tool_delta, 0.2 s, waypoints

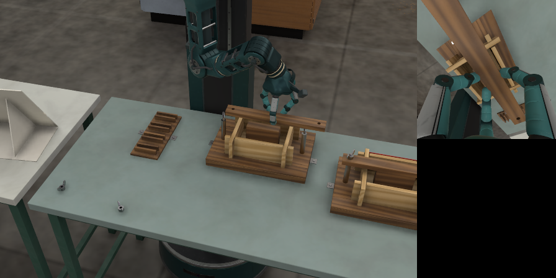R 185 944 1253, -2 100 -1, -98 -2 -21, 36, tips 0 -22 149, 31 18 152, -18 10 149. Base. Camera 1133, -2 64 77, 100 3 0

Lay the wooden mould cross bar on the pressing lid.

R460515511500504501485t500508496i475485489m512493494 B500500500
